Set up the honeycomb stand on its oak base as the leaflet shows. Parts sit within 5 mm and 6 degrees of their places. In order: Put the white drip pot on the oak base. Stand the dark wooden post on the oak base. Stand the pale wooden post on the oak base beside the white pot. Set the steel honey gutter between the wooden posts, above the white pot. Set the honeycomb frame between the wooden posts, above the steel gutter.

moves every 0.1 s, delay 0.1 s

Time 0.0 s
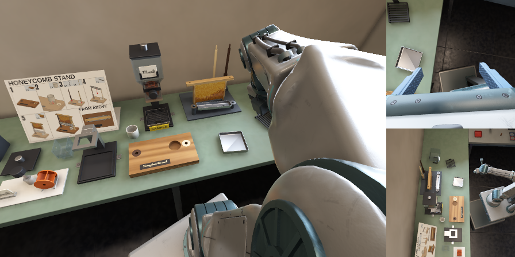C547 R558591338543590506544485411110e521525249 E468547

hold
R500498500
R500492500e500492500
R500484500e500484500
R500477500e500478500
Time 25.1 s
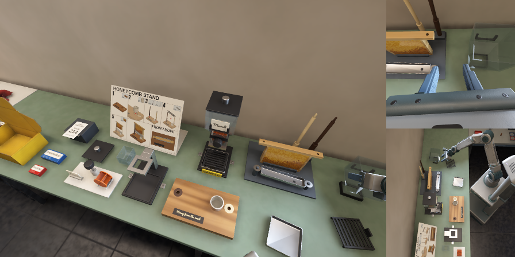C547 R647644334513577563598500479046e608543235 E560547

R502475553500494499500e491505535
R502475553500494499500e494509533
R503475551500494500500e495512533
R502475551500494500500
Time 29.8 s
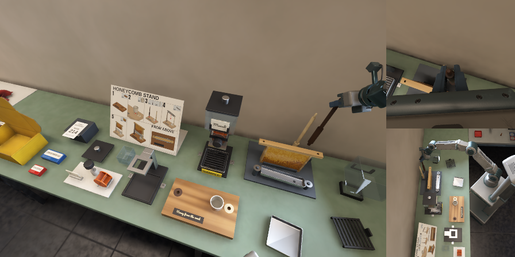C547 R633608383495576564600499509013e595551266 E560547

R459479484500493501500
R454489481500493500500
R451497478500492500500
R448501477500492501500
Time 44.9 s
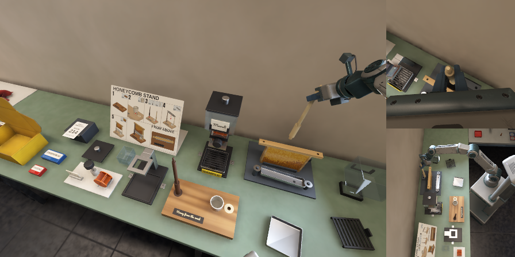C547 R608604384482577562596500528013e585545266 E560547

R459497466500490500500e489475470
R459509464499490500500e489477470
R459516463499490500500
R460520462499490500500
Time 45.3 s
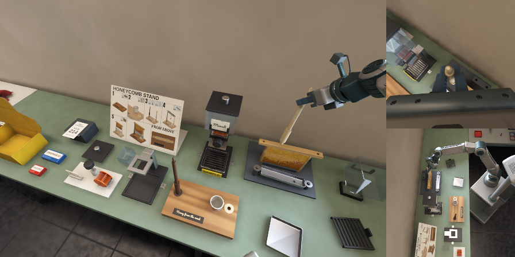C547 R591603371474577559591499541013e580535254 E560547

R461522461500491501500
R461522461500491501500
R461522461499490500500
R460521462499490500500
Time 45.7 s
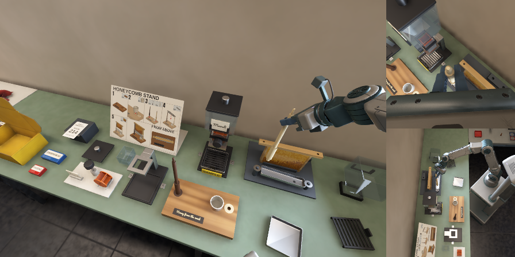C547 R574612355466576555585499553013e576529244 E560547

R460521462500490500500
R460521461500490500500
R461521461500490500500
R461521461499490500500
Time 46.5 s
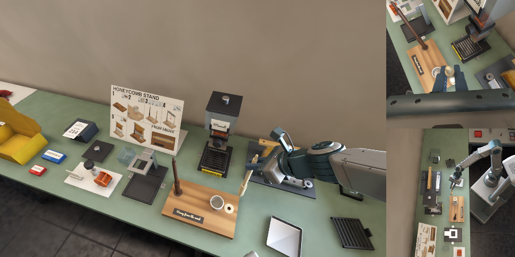C547 R542630324453577544567499574013e567524234 E560547

R483522484499495500500e515505508
R493518493
R498512497
R500505499
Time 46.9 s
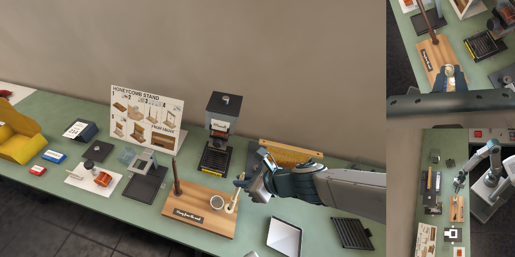C547 R536638317451577541563499578013e573526237 E560547

R500502500
hold
hold
hold
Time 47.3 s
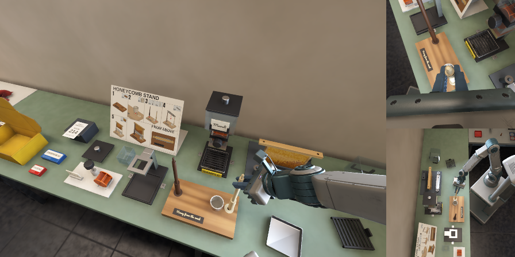C547 R536639318451577541563499578013e574527238 E560547

R500501501500500501500
R501502502
R501503504
R501504504499500500500
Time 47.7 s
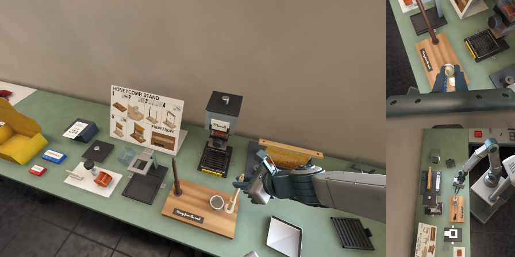C547 R536640318450577541563500578013e576528239 E560547

R500504503
R500504503499500501500
R500505501
R500500499500500500500
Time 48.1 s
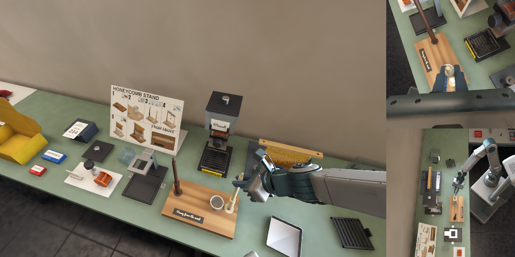C547 R536642320450577540563501578013e577529242 E560547

hold
hold
R500500500
hold
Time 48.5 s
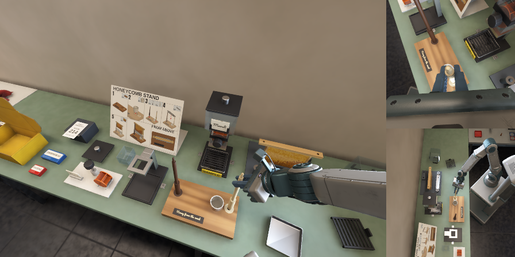C547 R536641319450577540563501578013e577528241 E560547

hold
R500496500
R500492500
hold
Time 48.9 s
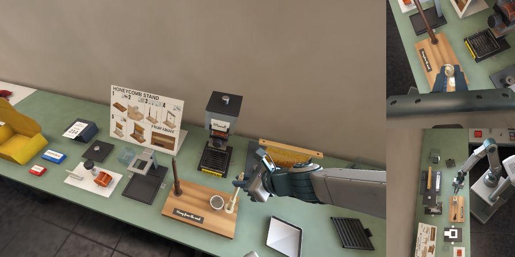C547 R536640319450577540563501578013e575528240 E560547

hold
hold
hold
R500501500500500501500
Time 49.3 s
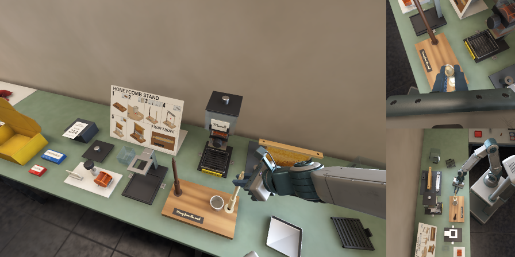C547 R536640320450577540563501578013e575527240 E560547

R500503501499500501500
R501504501499500501500
R501505501499500501500
R501505501
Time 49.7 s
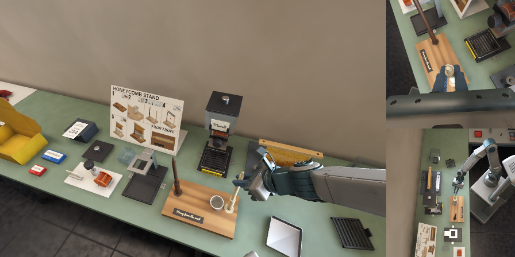C547 R536641320449577539563503578013e577529241 E560547

R501505501
R500505500
R500506499
R500506500
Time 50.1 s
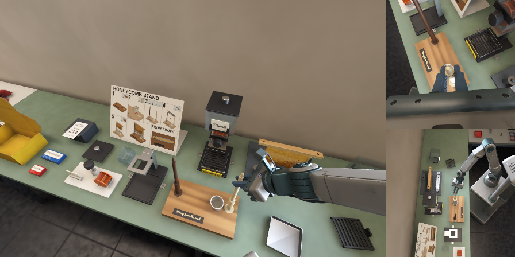C547 R537643320449577539563503578013e579530243 E560547

R500506500
R500505500
R500505500
R500505500
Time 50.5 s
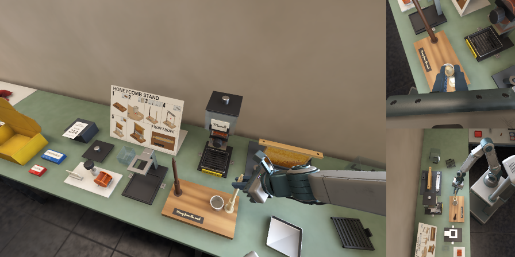C547 R537646320449577539563503578013e582532245 E560547

R500506500
R500500500
hold
hold
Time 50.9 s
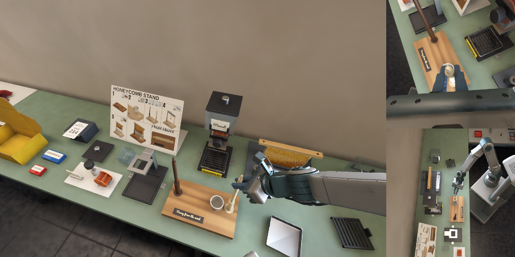C547 R537646320449577538563503578013e582532245 E560547

hold
hold
hold
R500500500500500500533
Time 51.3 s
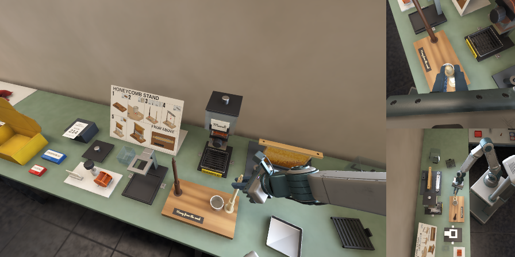C547 R537646320449577539563503578013e582532245 E560547

hold
hold
hold
hold
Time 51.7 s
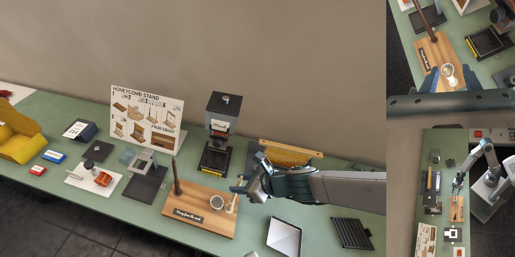C547 R537646320449577539563503578046e582532245 E560547

hold
hold
hold
R500495499
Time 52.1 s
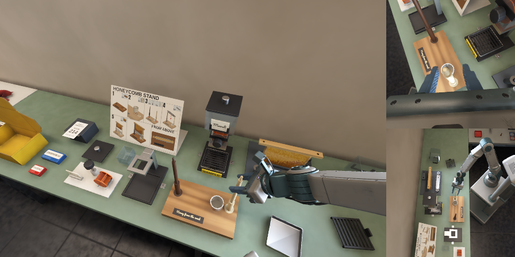C547 R537646320449577539563503578046e582532245 E560547

R500488499
R500479499
R501472499
R506472496499499499500
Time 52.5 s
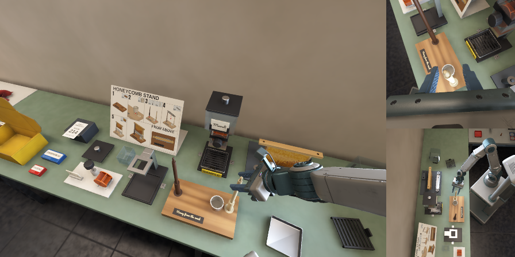C547 R537638320449577539563503578046e574527239 E560547

R512477492498498498500
R522491491498496497500
R531504494497495495500
R539515503496494494500
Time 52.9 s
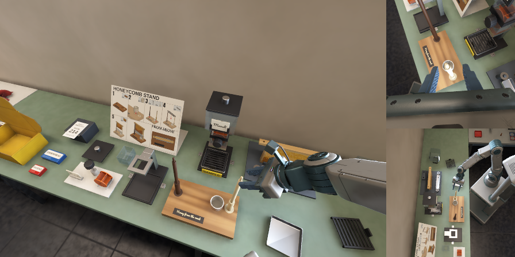C547 R545634317450580534559503580046e569525235 E560547

R542521511496493493522
R543524519496493492500
R542523525496493492500
R540522531496493492500
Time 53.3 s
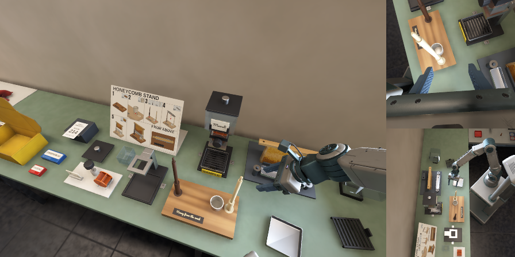C547 R562643324456586524551502586068e580531246 E560547

R539522533497494491500
R539521534497494491500
R538520534497493491500
R538521535497493492500
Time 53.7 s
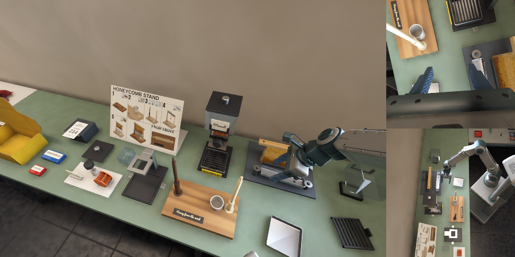C547 R578651338464592516543501591068e587542261 E560547

R538521534497493492500
R534518530498494492500
R529515526498495493500
R521511519499497495500
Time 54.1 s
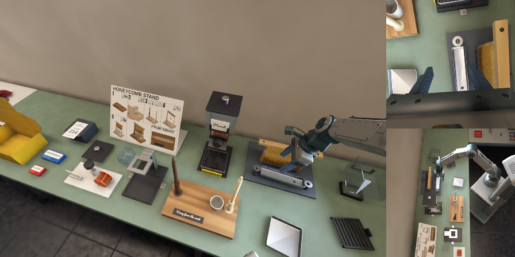C547 R593659350473596509534501594068e590554274 E560547

R513507512499498497500
R506503505
hold
hold
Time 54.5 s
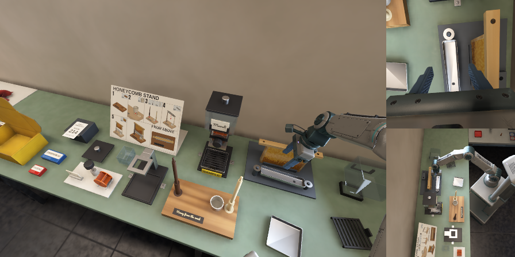C547 R596662353475597508533501595068e590558277 E560547

hold
R500504500
R500511500
R500522500
R501531499
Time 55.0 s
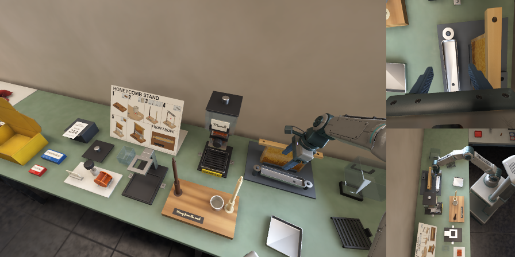C547 R596666354475596508533501595068e591560279 E560547

R501538499500499500500e510520509
R501542499
R501541499
R501536500
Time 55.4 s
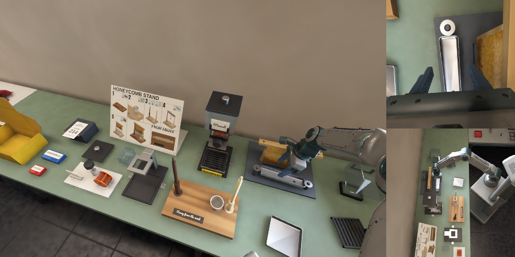C547 R596682353475596507532501595068e595569283 E560547

R500530500501500499500
R500524500
R500519499
R501515500
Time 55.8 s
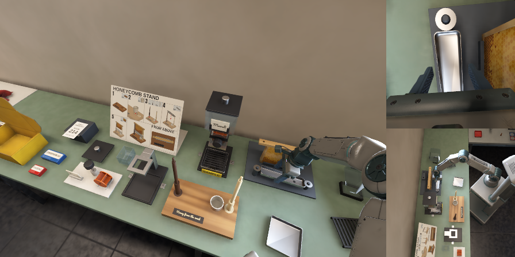C547 R597693353475597508532500595068e596576286 E560547

R501511500
R500507500
hold
hold
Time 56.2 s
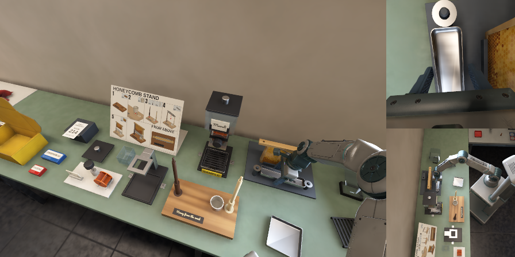C547 R597697353476597508532500595068e596578287 E560547

R500500500500500500460
R500500500500500500460
R500500499500500500460
R500500499500500500490
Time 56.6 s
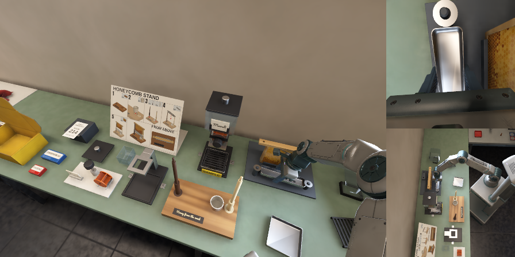C547 R597697353476597508532500595046e596578287 E560547

R500500500500500500490
R500500500500500500490
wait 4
R500496500
R500491500
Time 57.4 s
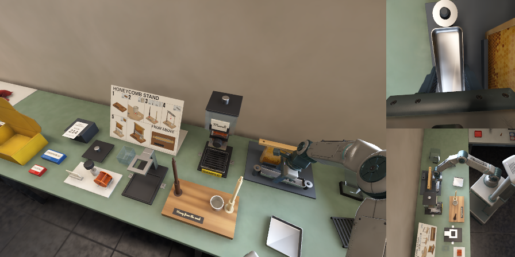C547 R597697353475597508532500595046e596578287 E560547

R498483499
R495476498
R487469495
R477465492
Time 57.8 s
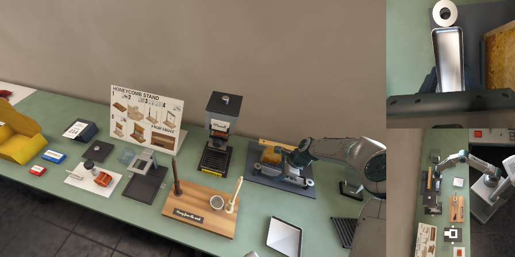C547 R595689353476597508532500595046e594571284 E560547

R467463489
R461464486
R458465485e478465483
R457465484
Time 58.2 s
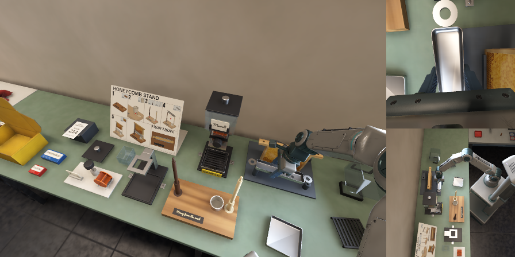C547 R581675348476597508532500595046e585556278 E560547

R456465484
R455465485
R455465486
R455465487500500500500
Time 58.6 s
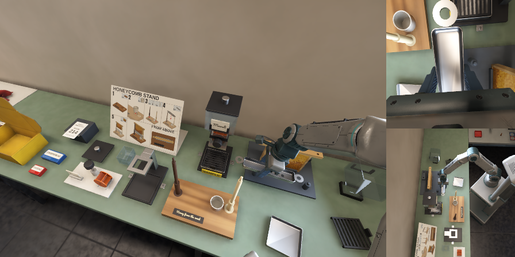C547 R563660342476597508532500595046e574543270 E560547

R455465490
R454465493
R453467496
R452468498
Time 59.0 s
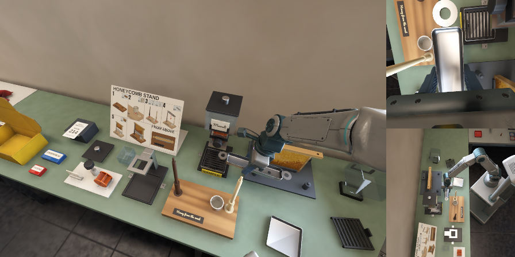C547 R544646338476597508532500595046e563535263 E560547

R451468500
R451469501
R451469501500500500500
R452470502
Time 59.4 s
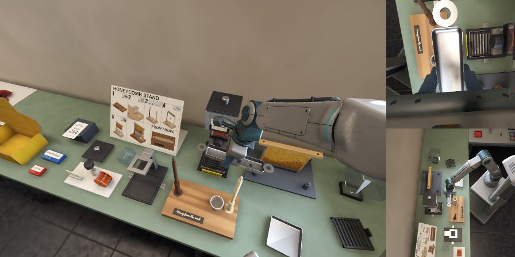C547 R524633338476597508532500595046e554532259 E560547

R455475502
R460483502
R470494501
R480502501
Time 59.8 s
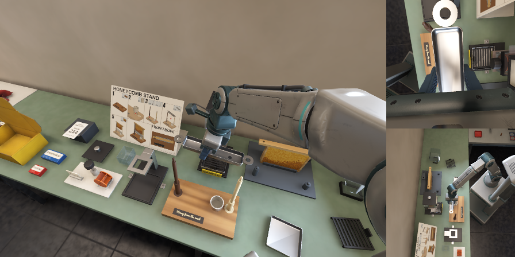C547 R506624339477597508532500595046e547532259 E560547

R491508500
R497509500
hold
hold
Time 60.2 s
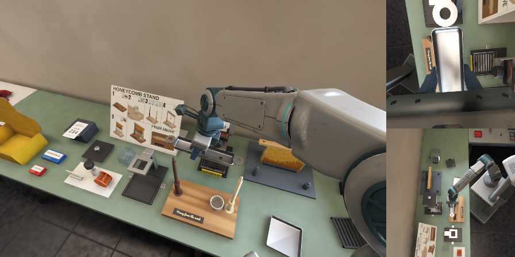C547 R502628339476597508532500595046e546533261 E560547

R501500500
hold
hold
R500499499
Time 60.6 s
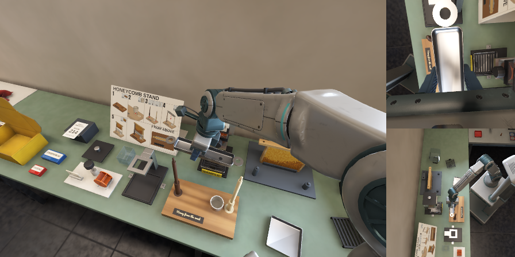C547 R503628339476597508532500595046e547533261 E560547

hold
hold
R500499499
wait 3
R501500496
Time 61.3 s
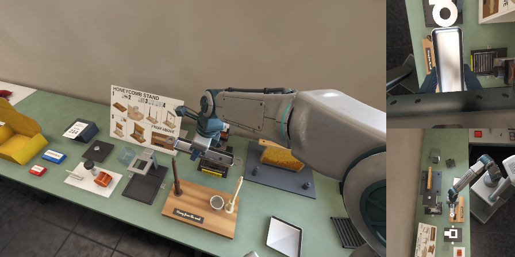C547 R503628339476597508532500595046e546533260 E560547

R502501492
R503503486
R504504482499500500500
R504505480
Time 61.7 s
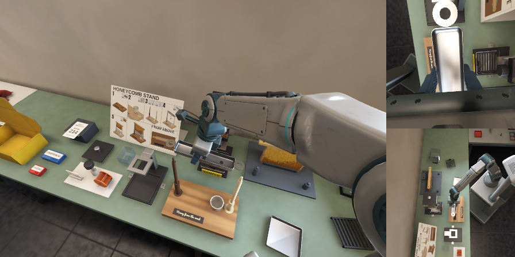C547 R503629334476597507532501595046e547531257 E560547

R504506481499499501500
R503505486499499501500
R502504492
hold
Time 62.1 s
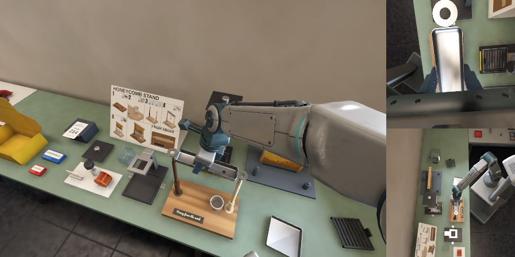C547 R505631328475597506531502595046e548529254 E560547

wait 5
R501500500
hold
hold
hold
R500500500
R500503500
